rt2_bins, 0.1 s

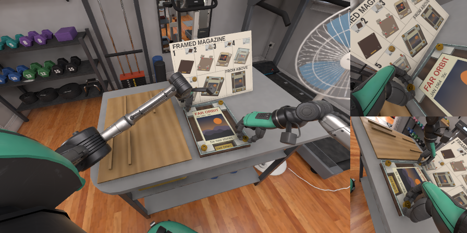R 513 -54 843, 0 -1 -100, 29 96 -1, 14, tips 14 33 124, 24 61 126, 6 62 125, -10 40 59, -21 40 54. L 589 211 843, 0 0 -100, -97 -25 0, 14, tips 17 -33 124, 24 -62 125, 7 -61 125, -10 -40 59, -21 -40 54. Base. Head 25 40. Camera 128 36 1302, 61 32 -72, 42 -90 -5

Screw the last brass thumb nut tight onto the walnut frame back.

0 127 129 128 129 130 90 255 128 128 128 128 128 128 128 128 128 128 128 128 128 128 128 128 128 128 128 128 92 255 128 128 128 128 128 128 128 128 128 128 128 128 128 128 128 128 128 128 128 128
